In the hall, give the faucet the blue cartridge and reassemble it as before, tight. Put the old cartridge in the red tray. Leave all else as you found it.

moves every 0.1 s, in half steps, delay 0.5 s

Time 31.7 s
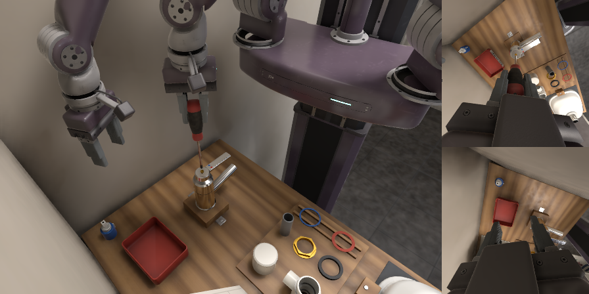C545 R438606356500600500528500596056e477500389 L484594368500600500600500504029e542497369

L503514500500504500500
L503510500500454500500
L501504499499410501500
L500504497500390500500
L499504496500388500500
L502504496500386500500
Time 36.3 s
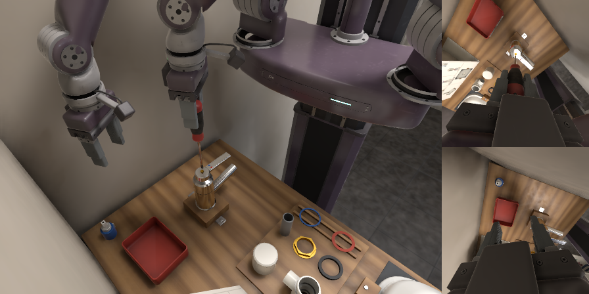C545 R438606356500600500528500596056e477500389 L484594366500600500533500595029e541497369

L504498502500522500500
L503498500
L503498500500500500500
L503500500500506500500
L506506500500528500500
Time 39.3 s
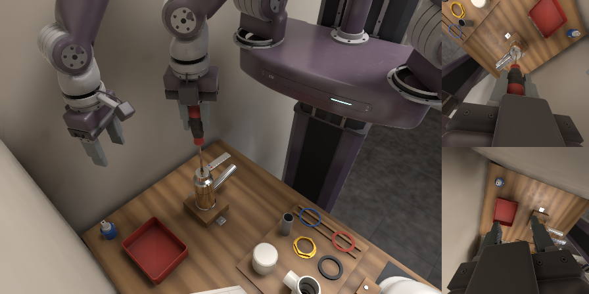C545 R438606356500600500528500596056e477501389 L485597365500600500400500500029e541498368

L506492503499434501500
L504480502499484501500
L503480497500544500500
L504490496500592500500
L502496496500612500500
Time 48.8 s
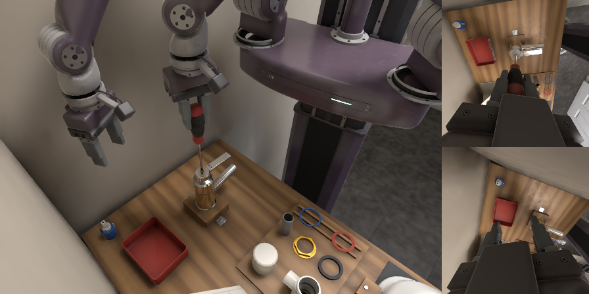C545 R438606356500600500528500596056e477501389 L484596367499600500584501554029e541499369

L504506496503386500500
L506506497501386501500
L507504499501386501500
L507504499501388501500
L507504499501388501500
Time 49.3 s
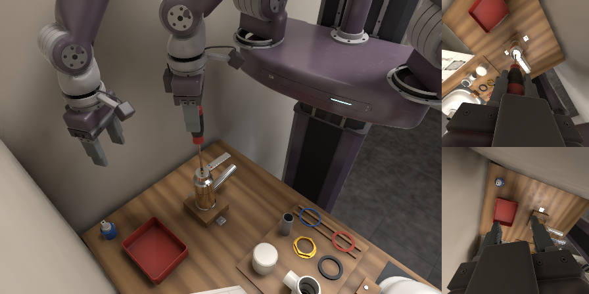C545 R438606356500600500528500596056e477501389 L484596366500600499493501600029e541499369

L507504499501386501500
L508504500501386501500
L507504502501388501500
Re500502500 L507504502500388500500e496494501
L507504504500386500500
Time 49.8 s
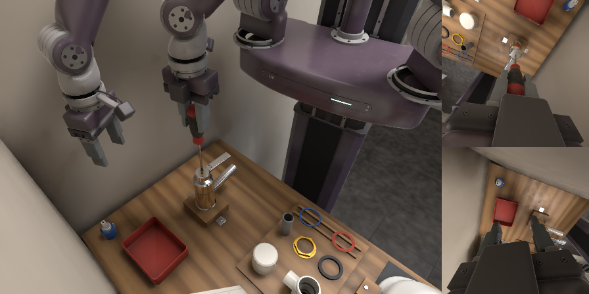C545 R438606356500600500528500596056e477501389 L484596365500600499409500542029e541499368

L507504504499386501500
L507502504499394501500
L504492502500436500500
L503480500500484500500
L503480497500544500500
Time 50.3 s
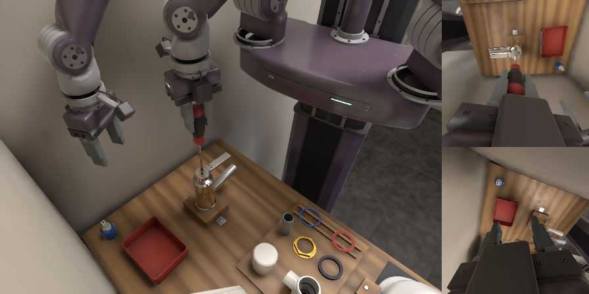C545 R438606356500600500528500596056e477501389 L486596365500600500420501440029e542498368

L503490497499592501500
L500496497499612501500
L499498499499616499500
L499498499499614499500
L499498499500614500500
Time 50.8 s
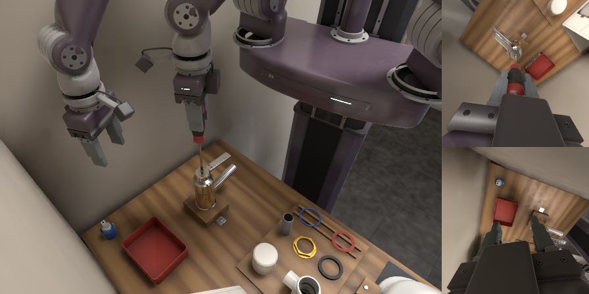C545 R438606356500600500528500596056e477501389 L486595366500600500477500403029e543496368

L497498500500616500500
L499498501500616500500
L500498503500616500500
L498498504500616500500
L498498504500614500500
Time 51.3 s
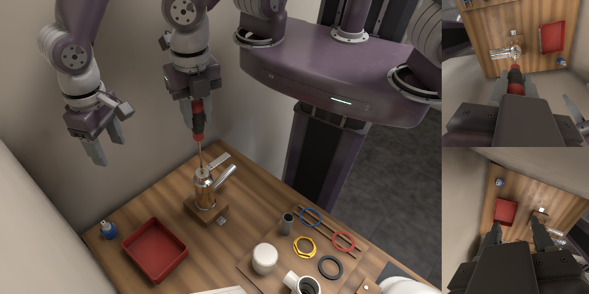C545 R438606356500600500528500596056e477501389 L485594365500600500405500468029e542496368

L500498506499614501500
L503498506499616501500
L503498506499616499500
L504498504499616499500
L505498506500616500500
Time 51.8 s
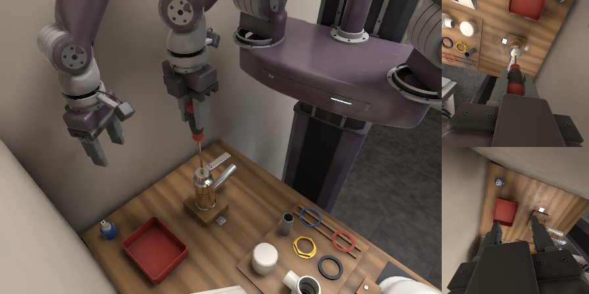C545 R438606356500600500528500596056e477501389 L484594365500600500430500571029e542497368

L507498504500616500500
L507498504499616501500
L508498503499614501500
L508498503499606499500
L507496502499566499500
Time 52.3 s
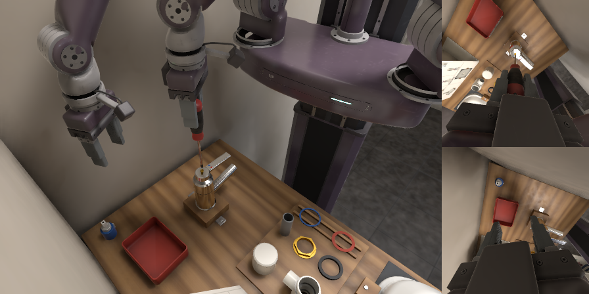C545 R438606356500600500528500596056e477501389 L484594367500600500533500594029e541497369

L503496500500522500500
L503498500
hold
hold
hold
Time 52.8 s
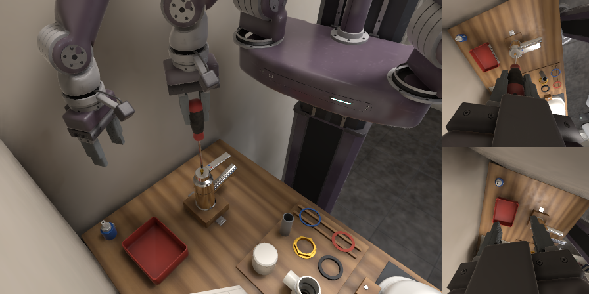C545 R438606356500600500528500596056e477501389 L485594368500600500599500515029e542496369

L504504499500530500500
L504510499500552500500
L503514500500536500500
L503514500499504501500
L503508500499454501500
L500506500500410500500
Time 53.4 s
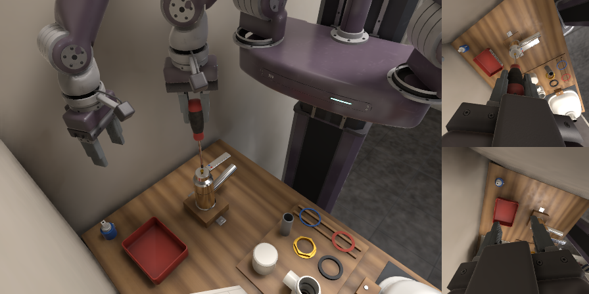C545 R438606356500600500528500596056e477501389 L485594368500600500600500505029e542496369

L499506499500392500500
L500506497500388500500
L500506497501386501500
L502506496501386501500
L502506496501388501500
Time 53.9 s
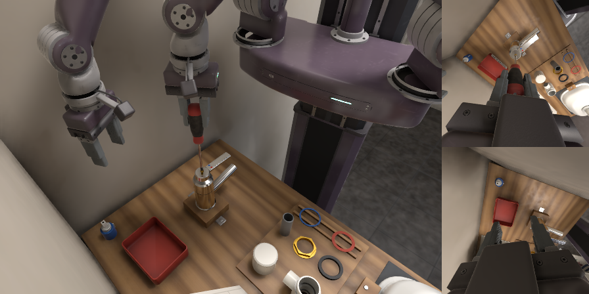C545 R438606356500600500528500596056e477501389 L485596368500600500600500495029e541498369

L502506496501388501500
L502506496501386501500
L504506496501386501500
L504506496501386501500
L504506496501388501500
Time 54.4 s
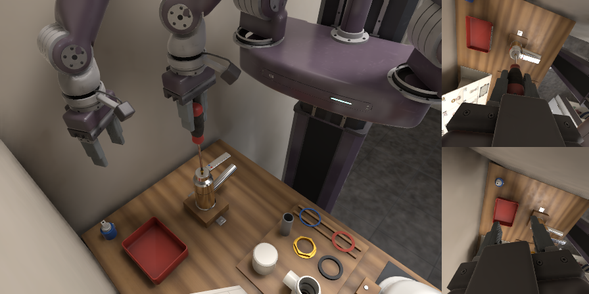C545 R438606356500600500528500596056e477501389 L484596367500600500554500584029e541498369

L506506497501388501500
L507506499501386501500
L507506499500386503500
L508506500500386503500
L508506500501388501500
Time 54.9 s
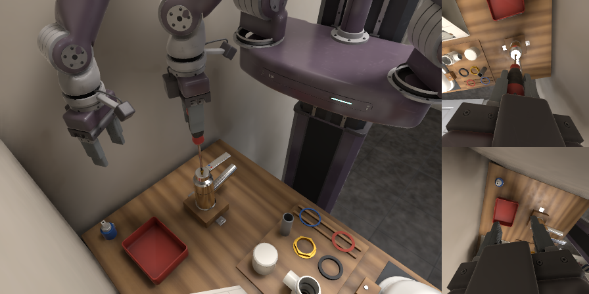C545 R438606356500600500528500596056e477501389 L484596365500600500452501588029e540499368

L507506502501388501500
L507506502500388500500
L507506504499386501500
L507506504499386501500
L506506503500394503500
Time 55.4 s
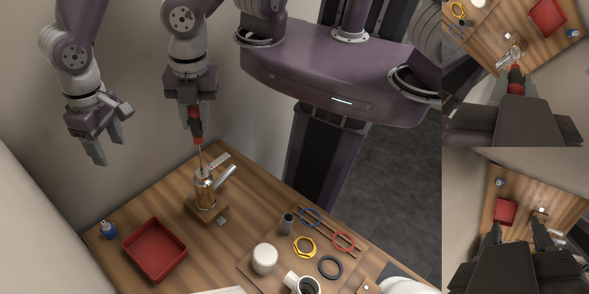C545 R438606356500600500528500596056e477501389 L485596365500600500400500500029e541498368

L504506502500434503500
hold
L503506500
hold
L503502500
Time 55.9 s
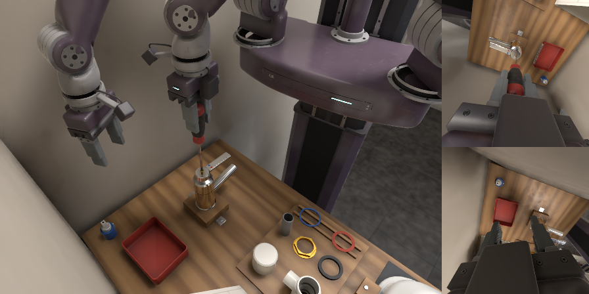C545 R438606356500600500528500596056e477501389 L486596366500600500452500412029e542497368

L503486500
L507468499499504501500
L527460497500530500500
R513496502500496500503 L548464493499558499500
R549490511500474500500 L563480490499570499500
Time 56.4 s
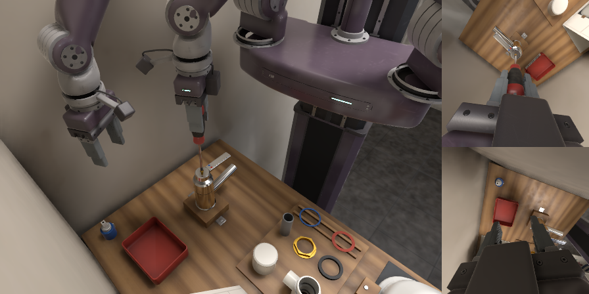C545 R438606356500600500528500596056e477501389 L486596366500600500479500402029e542497368

R589484521500448500500 L570496489499574499500
R608478524500438500500 L574506488499574499500
R610474526500434500500 L574512488500574500500
R607472526501432499500 L574514488501572499500
R607472526501430499500 L571514488499572499500
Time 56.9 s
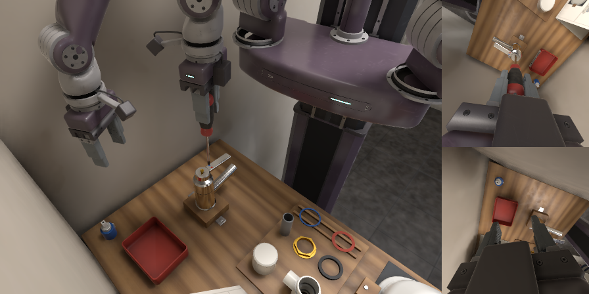C545 R440606356500600500524500597059e478500389 L493589364500600500451499413029e548491368

R608476524501428499500 L571514488499574499500
R603482524501430499500 L574514488499574499500
R565490516501456499500 L575510487499574499500
R524498508 L571508488499568499500
L543504493499542499500
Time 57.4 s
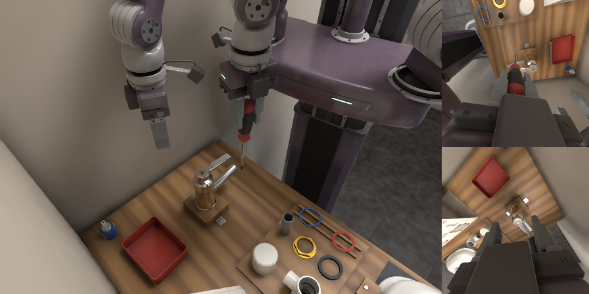C545 R468599363499600500464500593059e494488395 L512592361499600500406499466029e560485367

R500500500500500497500 L511500497
L500500500500502497500
hold
L501498501
hold
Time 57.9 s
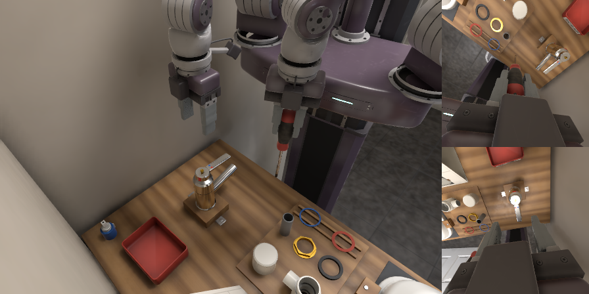C545 R485596367499600500431500572059e506482401 L532595357499600500405499531029e571481366

hold
hold
hold
hold
R501502501 L500502500
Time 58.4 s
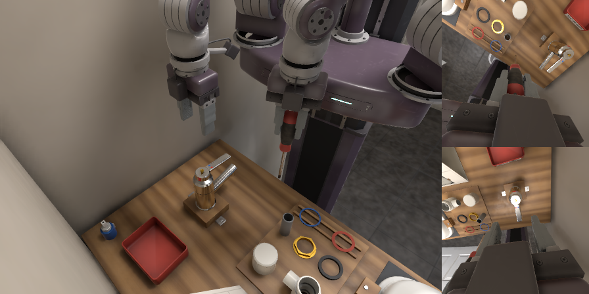C545 R485596367500600500430500572059e506482401 L532595357500600500406500534029e572481366

R501512501e499512499 L500512500e496510498
R501524501e497524497 L501524501e496522498
R500534500e496530493 L501534501e493530498
R500532500e497530494 L501532501e496528498
R501528501e499528499 L501528501e499526499
R503522500e500526500 L503522500e501524499
R503522500e500524500 L503522500e503524500
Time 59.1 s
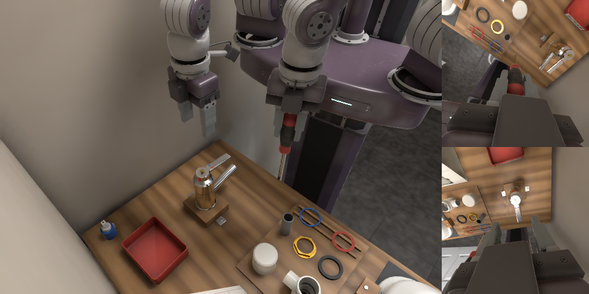C545 R485598367500600500430500572059e505483400 L532598357500600500406500534029e571482366

R501522501e500524500 L501522501e503524500
R501524501e500526500 L501524501e500524500
R501522501e501524501 L501522501e503522500
R501522501e501524501 L501522501e503524500
R501522501e500526500 L501522501e501524499
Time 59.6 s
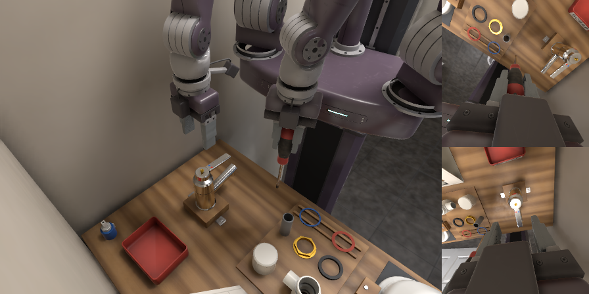C545 R485607366500600500430500572059e505491399 L532606357500600500406500534029e570490365

R503524500e500526500 L501524501e500524500
R503524500e500526500 L503524500e500524500
R501524501e500526500 L503524500e501524499
R501524501e500526500 L501524501e501524499
R501522501e500524500 L501522501e503524500
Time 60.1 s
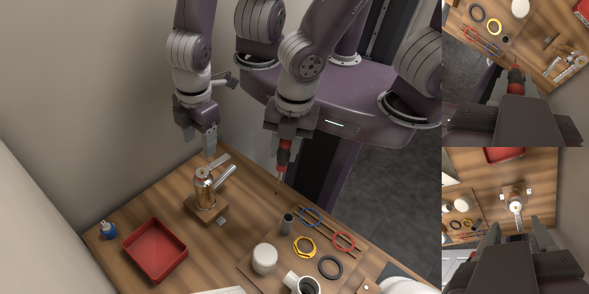C545 R485614367500600500430500572059e505497399 L532613357500600500406500534029e570497365

R501522501e500524500 L501522501e501524499
R501522501e500524500 L501520501e501522499
R503520500e501524501 L501520501e503522500
R503522500e500524500 L501524501e501524499
R501524501e500526500 L503524500e500524500
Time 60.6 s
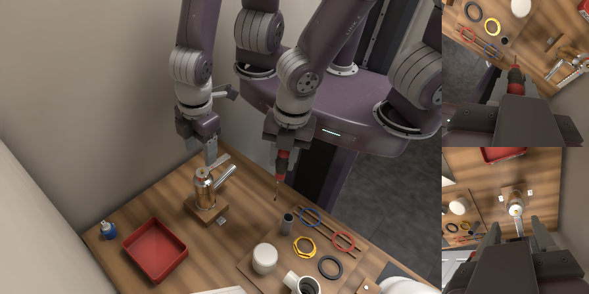C545 R485621367500600500430500572059e505505399 L532620357500600500406500534029e570504365

R501520501e500524503 L501520499e503522500
R501510501e504518507 Le510518502
Re503510506 L501500501e510508502
Le501500501
Re499500499 Le499500499
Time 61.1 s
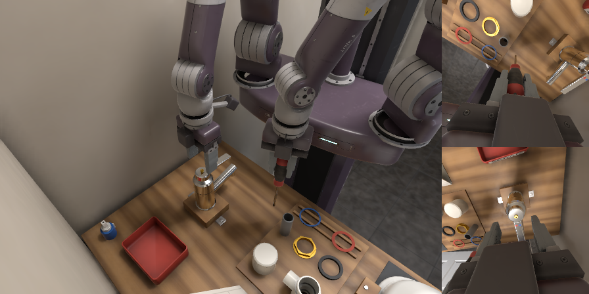C545 R485628367500600500430500572059e505511400 L532627357500600500406500534029e570511365

hold
hold
R500518500
R499542499
R499546499
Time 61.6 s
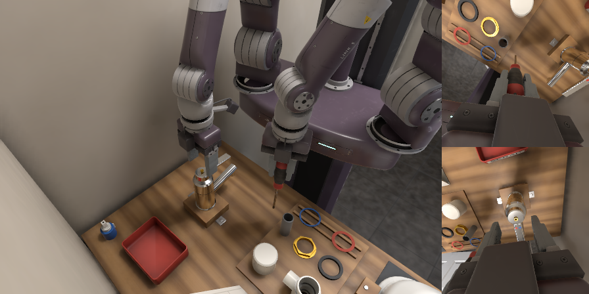C545 R485630367500600500430500572059e506515401 L532629357500600500406500534029e571514366

R499536499
R501522501
R501506501
hold
R501498501500498500460
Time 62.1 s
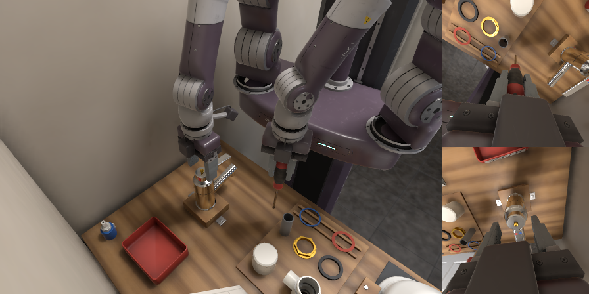C545 R485636366500600500431500572059e504517397 L532629357500600500406500534029e571515366

R501498501500498500460
R501498501500500500460
R503498500501500501490
R503498500501500501490
R503492500500500500490
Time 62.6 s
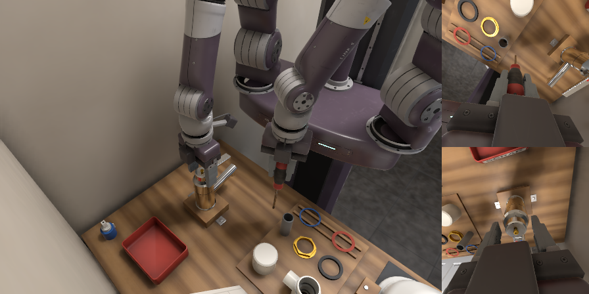C545 R484640366500600500430500572059e501520394 L532629357500600500406500534029e571515366

R501482501
R501482501
hold
hold
hold
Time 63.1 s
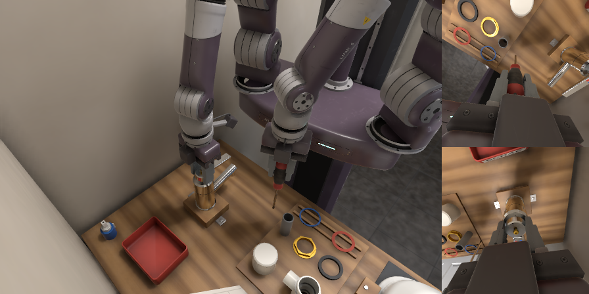C545 R484640366500600501430499571037e502521394 L531629357500600500406500534029e571515366

hold
hold
hold
R500500500
hold
